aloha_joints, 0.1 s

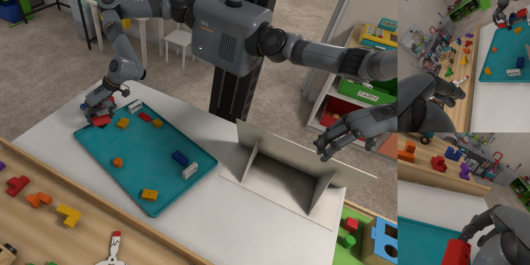R joints 64 67 -78 119 41 -83 108, 583 -207 857, 1 0 -100, 83 -56 1, 38, tips 16 9 124, 27 82 125, 6 45 63, -14 43 56. L joints 41 98 -7 67 122 -104 -51, 462 560 1161, -1 0 -100, -62 78 0, 96, tips 17 13 122, 29 -106 123, 6 -107 125, -18 -107 121. Torso joints 578. Base. Camera 1008 502 1607, -59 -36 -72, -59 80 8
[0.718, 1.718, -0.124, 1.177, 2.132, -1.820, -0.890, 1.00, 0.017, 0.013, 0.122, 0.029, -0.106, 0.123, 0.006, -0.107, 0.125, -0.018, -0.107, 0.121, 1.112, 1.177, -1.364, 2.080, 0.716, -1.457, 1.876, 0.39, 0.016, 0.009, 0.124, 0.027, 0.082, 0.125, 0.006, 0.045, 0.063, -0.014, 0.043, 0.056, 0.578, 0.000, 0.000, 0.000]

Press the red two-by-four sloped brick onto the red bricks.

[0.718, 1.718, -0.125, 1.177, 2.131, -1.820, -0.890, 1.00, 0.017, 0.013, 0.122, 0.029, -0.106, 0.123, 0.006, -0.107, 0.125, -0.018, -0.107, 0.121, 1.081, 1.285, -1.357, 2.150, 0.691, -1.323, 1.743, 0.24, 0.021, 0.034, 0.121, 0.024, 0.057, 0.121, 0.006, 0.045, 0.064, -0.013, 0.042, 0.057, 0.578, 0.000, 0.000, 0.000]
